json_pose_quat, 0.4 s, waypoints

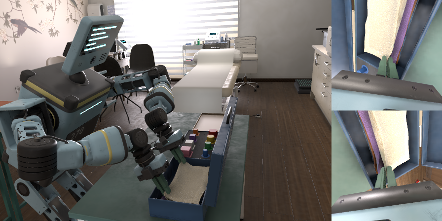R 564 -225 81, 47 0 -88, 88 -1 47, 6. L 569 -12 81, 48 0 -88, -88 0 -48, 4. Base. Camera 850 -1016 654, -30 90 -32, 95 30 -7
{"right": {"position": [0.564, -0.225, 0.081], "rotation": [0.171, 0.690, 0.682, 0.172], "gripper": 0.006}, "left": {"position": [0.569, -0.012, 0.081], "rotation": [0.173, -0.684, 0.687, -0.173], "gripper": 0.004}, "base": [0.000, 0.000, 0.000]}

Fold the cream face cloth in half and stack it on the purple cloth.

{"right": {"position": [0.556, -0.224, 0.072], "rotation": [0.180, 0.688, 0.680, 0.179], "gripper": 0.007}, "left": {"position": [0.560, -0.011, 0.072], "rotation": [0.185, -0.681, 0.685, -0.183], "gripper": 0.000}}
